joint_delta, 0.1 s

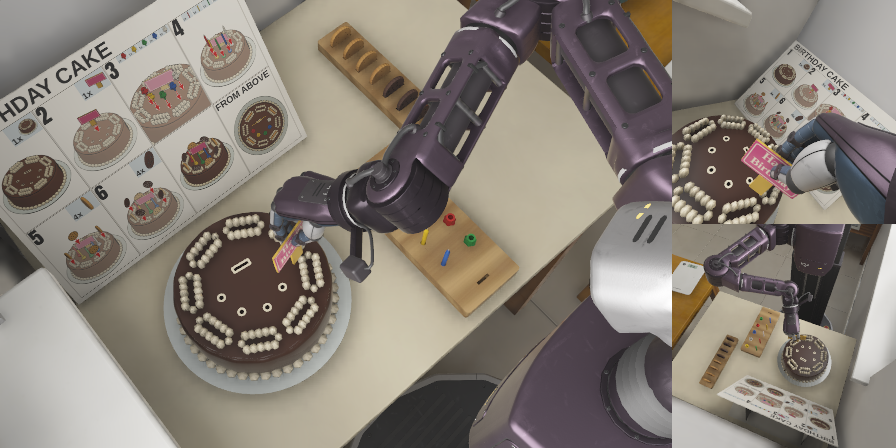R joints 91 32 -105 136 36 -75 103, 408 19 197, 6 19 -98, 96 26 10, 0, tips 13 36 103, 19 45 105, 5 44 105, -9 36 47, -19 35 42. Torso joints 652. Base. Camera 140 213 991, 28 -28 -92, -72 -70 -1

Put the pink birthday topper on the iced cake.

R577364444421570421700500t505535477i496481489m498481487r500500500l500500500 B500500500
